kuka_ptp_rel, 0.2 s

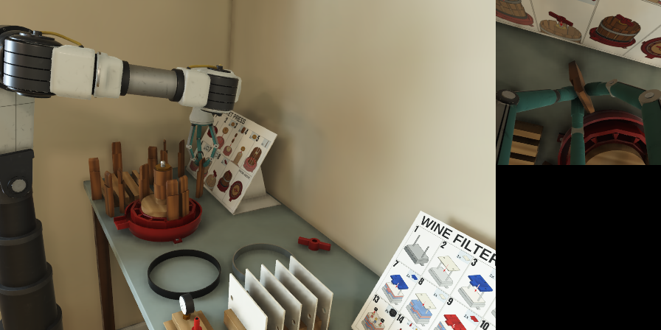R joints 80 26 -89 74 -98 85 -10, 591 -64 133, 0 0 -100, -54 -84 0, 4, tips 0 -6 198, 12 7 200, -5 1 199. Torso joints 488. Base. Camera -320 -1073 674, 70 61 -37, 67 -74 6

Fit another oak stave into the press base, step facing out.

PTP_REL {A1 2.47, A2 0.56, A3 0.86, A4 2.84, A5 1.14, A6 3.29, A7 6.68}
GRIP(0.2)
SET_index({index_x 1.2, index_y -0.4, index_z 0.0})
